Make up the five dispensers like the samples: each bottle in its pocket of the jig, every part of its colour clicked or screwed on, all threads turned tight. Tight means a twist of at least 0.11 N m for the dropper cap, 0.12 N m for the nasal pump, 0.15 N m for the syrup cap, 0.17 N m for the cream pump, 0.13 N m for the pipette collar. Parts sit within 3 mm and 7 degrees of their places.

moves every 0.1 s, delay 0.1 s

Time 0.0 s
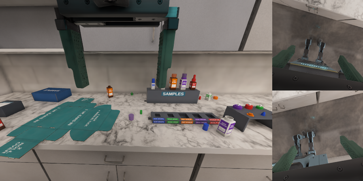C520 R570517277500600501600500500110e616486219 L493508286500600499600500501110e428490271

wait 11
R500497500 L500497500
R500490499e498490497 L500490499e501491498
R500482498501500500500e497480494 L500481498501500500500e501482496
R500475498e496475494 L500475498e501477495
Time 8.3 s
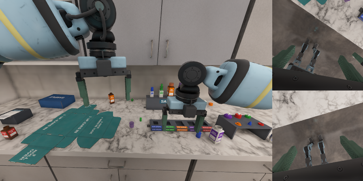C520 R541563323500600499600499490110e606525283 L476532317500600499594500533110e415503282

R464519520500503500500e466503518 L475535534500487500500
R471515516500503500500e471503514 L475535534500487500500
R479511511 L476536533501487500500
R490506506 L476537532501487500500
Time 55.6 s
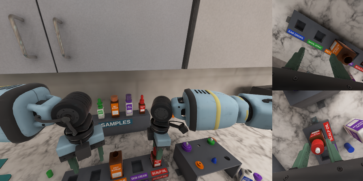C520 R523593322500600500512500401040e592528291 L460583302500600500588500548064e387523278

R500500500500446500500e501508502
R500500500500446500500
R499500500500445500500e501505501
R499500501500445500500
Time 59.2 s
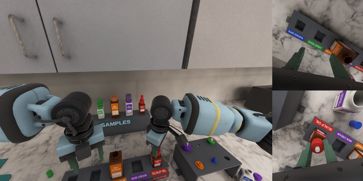C520 R523593322500600500440500420029e593542294 L460583302500600500588500548064e387523278

R500501500500543500500e499497500
R500501500500553500500
R500501500500554500500
R500501500500554500500e501495499
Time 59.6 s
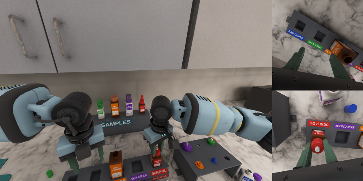C520 R523593322500600500405500470028e593542294 L460583302500600500588500548064e387523278

R499501500500554500500
R499501500500555500500
R499501500500555500500e499497500
R499502500500555500500
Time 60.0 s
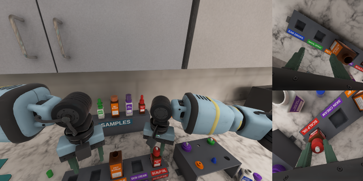C520 R523593322500600500412500548028e593540293 L460583302500600500588500548064e387524278

R499502501500554500500
R499502501500554501500e501496499
R499502501500554501500
R499502501501555500500
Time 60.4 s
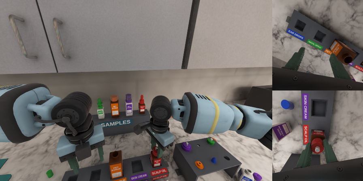C520 R522593322500600500464500593028e593539293 L460583302500600500588500548064e387523278

R499502501501555500500e500495499
R499502502501555500500
R500502502500555501500
R500502502501555501500e501496499
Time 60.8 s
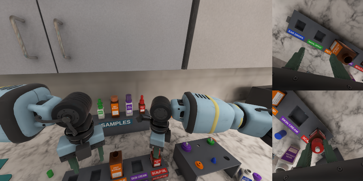C520 R522593322500600500543500590028e593537293 L460583302500600500588500548064e387524279

R500502502501555500500
R500502501501554499500e499493499
R500502501500554500500
R500502501500555500500
